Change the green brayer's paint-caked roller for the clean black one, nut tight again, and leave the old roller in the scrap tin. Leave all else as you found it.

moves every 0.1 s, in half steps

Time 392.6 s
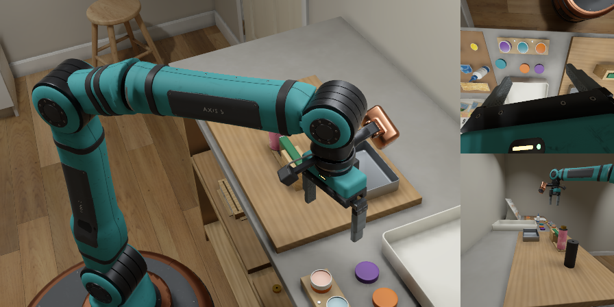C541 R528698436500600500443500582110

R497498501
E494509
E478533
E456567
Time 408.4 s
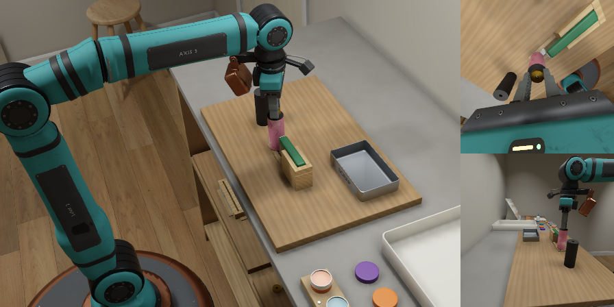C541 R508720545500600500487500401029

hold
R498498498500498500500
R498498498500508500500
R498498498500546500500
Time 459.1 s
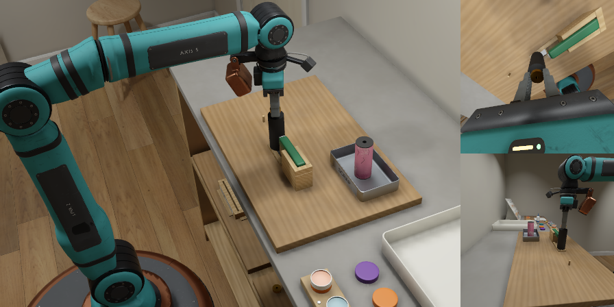C541 R508719545500600500493500400024

R498506500
R498498500
hold
hold
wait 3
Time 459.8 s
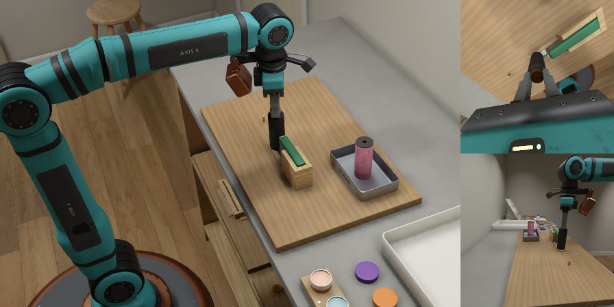C541 R508719545500600500493500400024

R498498500500546500500
R498498500500592500500
R498498500500624500500
R497498499500628500500
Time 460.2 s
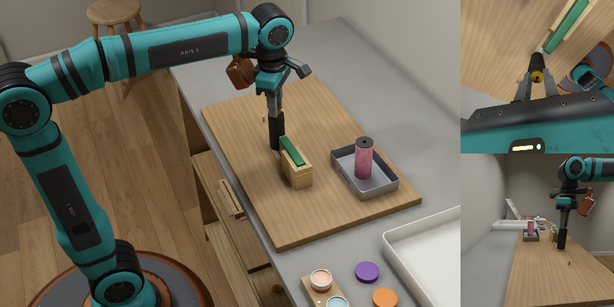C541 R508719545500600500451500413024

R497498499502628499500
R499498498502630499500
R498498499500630500500
R498498499500630500500
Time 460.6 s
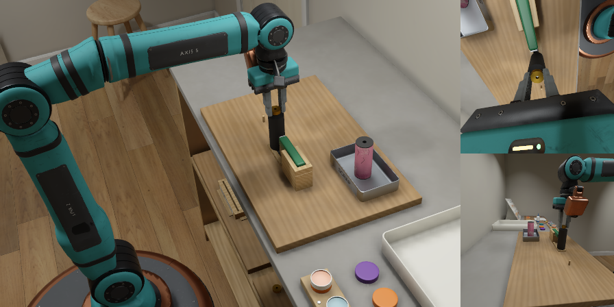C541 R508719545500600500403500476024

R498498500500630500500
R498498500500630498500
R498498500500630498500
R498498501499630498500
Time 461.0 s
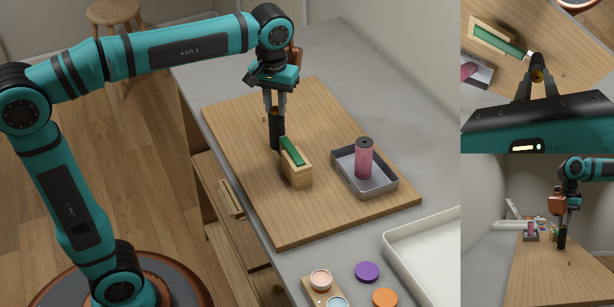C541 R508719545500600500416500554024

R497498499500630500500
R499498499501630499500
R498498499501630498500
R498498499500630500500
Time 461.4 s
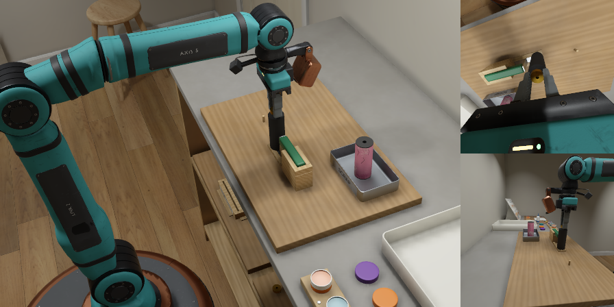C541 R508719545500600500482500598024

R498498500500630500500
R498498500500630500500
R498498500500630500500
R499498498500630500500
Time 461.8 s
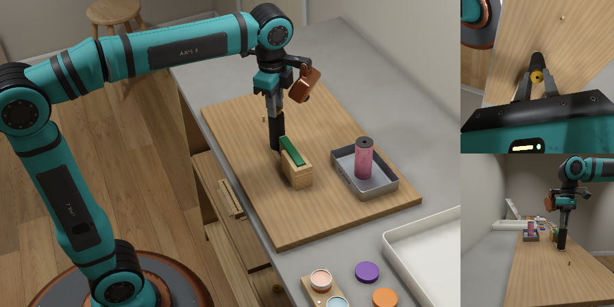C541 R508719545500600500560500580024

R499498498500630500500
R499498499500630500500
R498498499500630500500
R498498499500630500500
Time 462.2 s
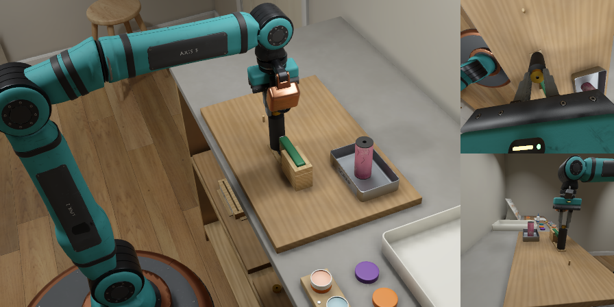C541 R508719545500600500599500511024

R498498500500630500500
R498498500500626500500
R498498501500598500500
R498498501500566500511
